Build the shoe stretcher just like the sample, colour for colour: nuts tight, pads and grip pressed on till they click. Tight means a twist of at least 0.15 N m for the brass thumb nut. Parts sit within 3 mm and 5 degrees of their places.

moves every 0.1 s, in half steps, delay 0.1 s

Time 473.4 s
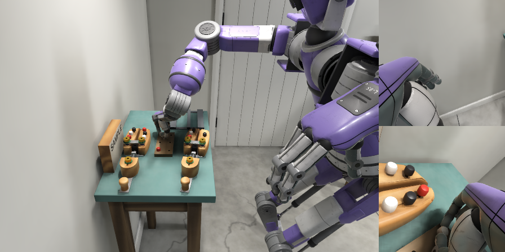C531 R471638462497600505450494586003t518533606i518559607m506544570r490540563e515553495 L542558317501600500598499518096t515512623i521394624m504394625r487393622e625554308

R520472491m500500497r500500497
R541474483500498500500m500500497r500501497e501474502
R565474473500494500500
R579472467500492500500m500500497r500501498
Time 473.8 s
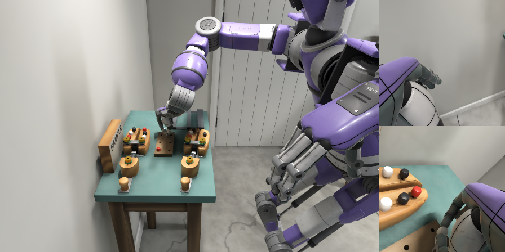C531 R477632459496600505449494586003t518533606i518558608m506544566r490541559e515548496 L542558317501600500598499518096t515512623i521394624m504394625r487393622e624554308

R587470465500492500500
R589470465499492498500m500501498r500501498
R590472462501492497500
R589474463501492497500e495480461
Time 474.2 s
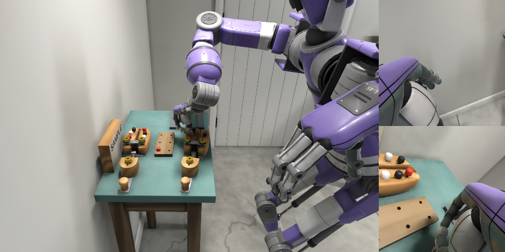C531 R496626452496600504443494582003t518533606i518558608m506544564r490542557e515545493 L542558317501600500598499518096t515512623i521394624m504394625r487393622e624554308

R579490467500494500500m500501499r500501499e492472451
R565508473500496500500
R539524484
R513528495
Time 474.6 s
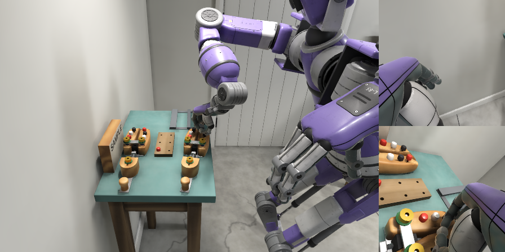C531 R511625445495600505440493580004t518533606i518558608m506546563r490543555e513543485 L542558317501600500598499518096t515512623i521394624m504394625r487393622e624554308

R503522501
hold
hold
hold
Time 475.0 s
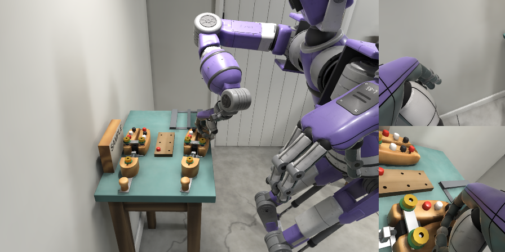C531 R512628445496600505440494580004t518533606i518558608m506546563r490543555e513545484 L542558317501600500598499518096t515512623i521394624m504394625r487393622e624554308

R497502499
R498506501499498498500
R500508500
R502508499
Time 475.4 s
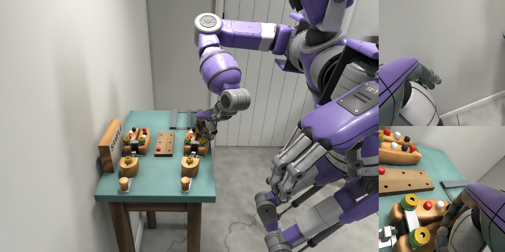C531 R512629445497600504439495579004t518533606i518558608m506546563r490543555e513546484 L542558317501600500598499518096t515512623i521394624m504394625r487393622e624554308

R500508500
R500504500
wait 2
Rt500510495i502489494m500499501r500500501
R500502500t502517491i504483489
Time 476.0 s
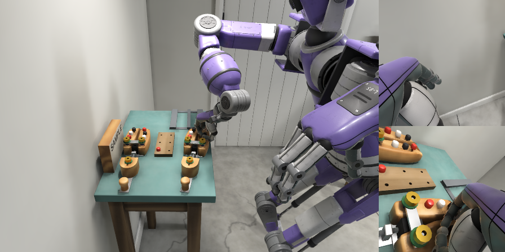C531 R512630445497600504439495579004t518533606i518559608m506545563r490543556e513546484 L542558317501600500598499518096t515512623i521394624m504394625r487393622e624554308

Rt502520488i505480486
R500504500t502521488i505479486
R500506500
R500508500m500500499
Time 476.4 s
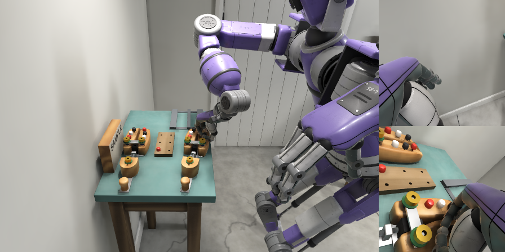C531 R512630445497600504439494579003t518533606i518558608m506545564r490543556e513547484 L542558317501600500598499518096t515512623i521394624m504394625r487393622e624554308

R500512500r500500499
R500516500
R500518500502500499500
R500520500
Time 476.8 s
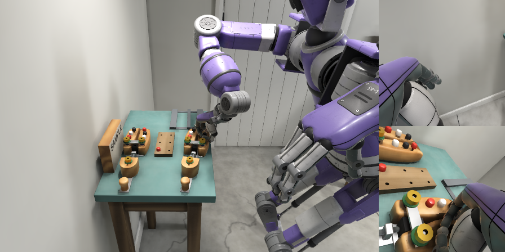C531 R512632445496600505439494579003t518533606i518558608m506545563r490543555e513548484 L542558317501600500598499518096t515512623i521394624m504394625r487393622e624554308

hold
R500510500500500500500
R500506500
R500500500
hold
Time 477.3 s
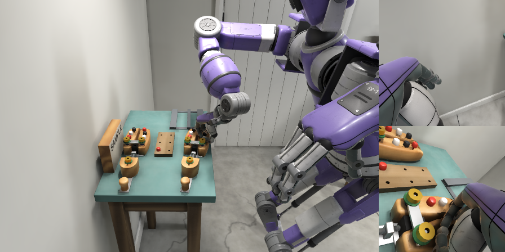C531 R512632445496600505439494579003t518533606i518558608m506545563r490543555e513548483 L542558317501600500598499518096t515512623i521394624m504394625r487393622e624554308

R500500500
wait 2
Rt501514492i503485491
Rt500504498i501496498
Rt500499500i500501500
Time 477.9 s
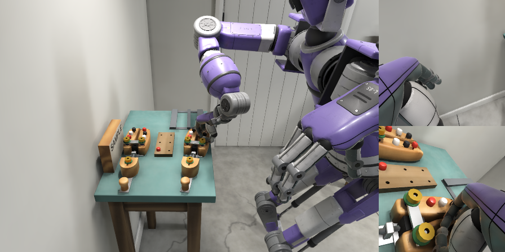C531 R512632445496600505439494579003t518533606i519558608m506545563r490543555e513548483 L542558317501600500598499518096t515512623i521394624m504394625r487393622e624554308

R500500500t500498500i499502500
Rt500497500i499502500
Rt500497500i500502500
Rt499494501i499508499m500499503r500499503
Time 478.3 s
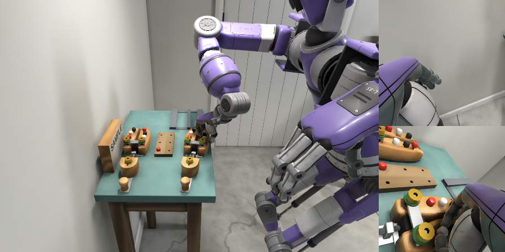C531 R512632445496600505439494579007t518531606i518561609m506545563r490543555e513548483 L542558317501600500598499518096t515512623i521394624m504394625r487393622e624554308

Rt499497500i499506499m500499506r500498506
Rm500500507r501497507
Rt500499500m500500506r500499506
R500496500m500500506r500500504
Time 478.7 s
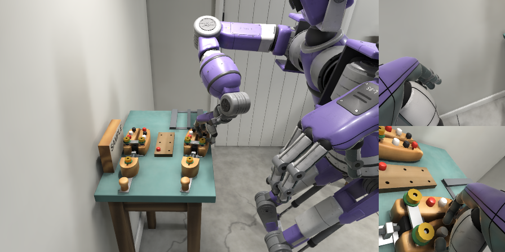C531 R512632445496600505439494579013t517527606i517567608m506544569r490540562e513548483 L542558317501600500598499518096t515512623i521394624m504394625r487393622e624554308

R500484500r500500503
R496468500r500500502
R483456496500504500500t500501500
R464458491500508500500
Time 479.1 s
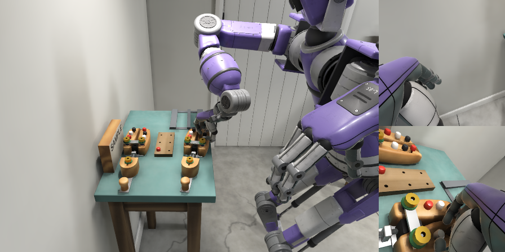C531 R511627445496600505439494579014t517527607i517567608m506543574r490540566e513544485 L542558317501600500598499518096t515512623i521394624m504394625r487393622e624554308

R434478487500512500500
R412498481500516500500
R406508479500518500500
R405508479500518500500
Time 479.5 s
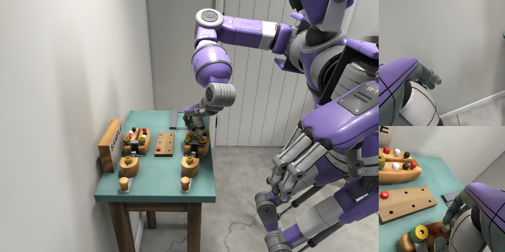C531 R497623442497600506448494585013t517528607i517567608m506544574r490540566e513543482 L542558317501600500598499518096t515512623i521394624m504394625r487393622e624554308

R403508480498516501500
R410514481499516503500
R421526483501514502500
R447536488501508502500
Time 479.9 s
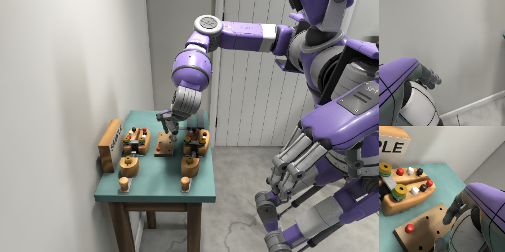C531 R477626438498600506459494591013t517528607i517567608m506544574r490540566e512549474 L542558317501600500598499518096t515512623i521394624m504394625r487393622e624554308

R472538495499504503500
R491532499
R499518498
hold
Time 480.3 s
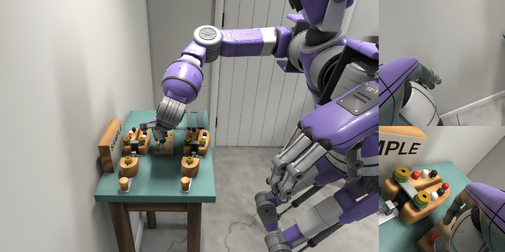C531 R471633437498600506462494592013t517528607i517567608m506544574r490540566e512554471 L542558317501600500598499518096t515512623i521394624m504394625r487393622e624554308

hold
hold
R500502500
R500506500
R500510500
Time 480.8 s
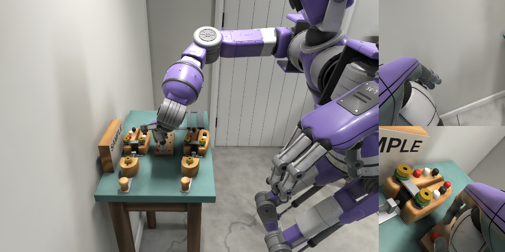C531 R471633437498600505462494592013t517528607i517567608m506544574r490540566e512554470 L542558317501600500598499518096t515512623i521394624m504394625r487393622e624554308

R500510500
R500510500
R500510500
R500510500
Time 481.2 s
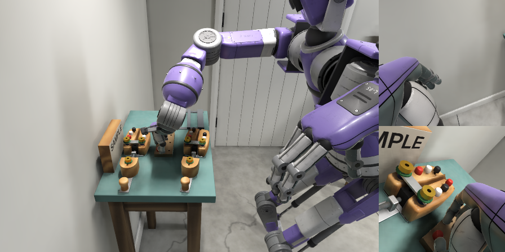C531 R471635437498600506462494592013t517528607i517567608m506544574r490540566e513556470 L542558317501600500598499518096t515512623i521394624m504394625r487393622e624554308

R500510500
R500510500
R500510500
R500508500
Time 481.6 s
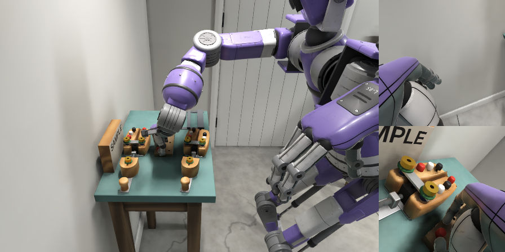C531 R471637437498600506462494592013t517528607i517567608m506544574r490540566e513557470 L542558317501600500598499518096t515512623i521394624m504394625r487393622e624554308

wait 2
Ri500499500
Rt500504500i500495500
hold
Rt500504500i500495500
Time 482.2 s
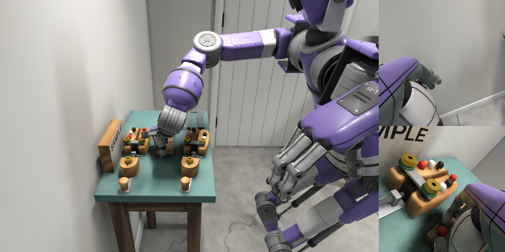C531 R471638437498600506462494592010t517529607i518564608m506544574r490540566e513557469 L542558317501600500598499518096t515512623i521394624m504394625r487393622e624554308

Ri500495500
Rt500502500i501495500
Rt500502500i501495500
Rt500499499i500499499
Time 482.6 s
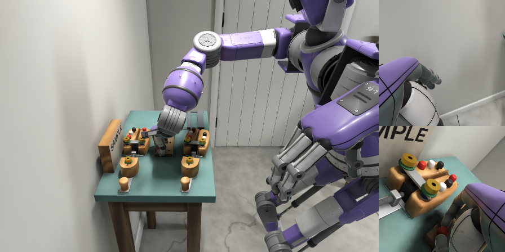C531 R471638437498600506462494592004t517532607i518559608m506544574r490540566e513557470 L542558317501600500598499518096t515512623i521394624m504394625r487393622e624554308

Rt501502498i501497498m500500498r500500498
Rt501505497i501495497m500500497r500500497
Rm500500497
R500492500t500506498i500493497m500500497r500500497
